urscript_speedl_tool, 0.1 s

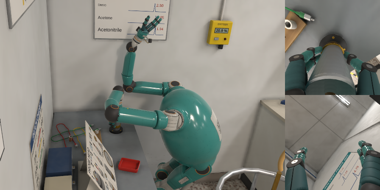R 92 316 1804, 53 -84 -13, 49 17 86, 126, tips 0 -75 146, 12 74 147, -12 74 147. L -100 996 1683, -2 100 -2, 56 3 83, 51, tips 0 36 146, 12 -33 147, -12 -32 147. Base. Camera 1872, 3 42 91, 100 -8 0

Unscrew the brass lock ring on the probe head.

speedl(in_tool([0.000, 0.000, 0.000, 0.00, 0.00, 0.00]), a=5) # right
rq_move(0) # right
set_thumb([0.000, 0.000, 0.000]) # right
set_index([0.000, 0.000, 0.000]) # right
set_middle([0.000, 0.000, 0.000]) # right
speedl(in_tool([-0.002, 0.001, 0.003, -0.03, -0.08, -2.15]), a=5) # left
rq_move(182) # left
set_thumb([0.000, 0.000, 0.000]) # left
set_index([0.000, 0.000, 0.000]) # left
set_middle([0.000, 0.000, 0.000]) # left
set_base([0.000, 0.000, 0.00])
